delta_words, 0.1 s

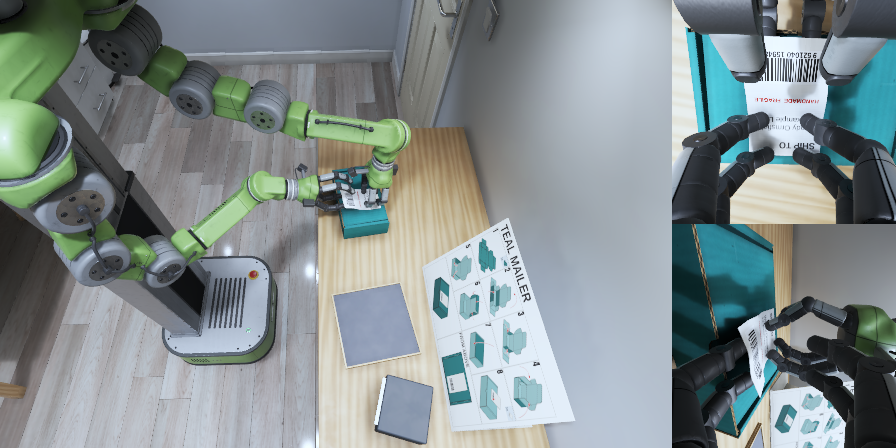R 25 902 642, 94 31 16, 30 -95 5, 54, tips 18 -40 145, 18 29 147, -18 29 147, -18 -38 145. L 101 936 653, -12 99 -2, -16 0 99, 28, tips 18 22 146, 18 -22 146, -18 -17 145, -18 17 145. Base. Camera 1867, 0 86 51, 100 1 0

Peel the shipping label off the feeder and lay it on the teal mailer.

R up 1 near 1 tipaway 0 close 41t500524497i500471490m500472490r500531494 L left 2 down 5 away 1 tipleft 1 open 1t500500500i500500500m500489503r500510503 B500500500
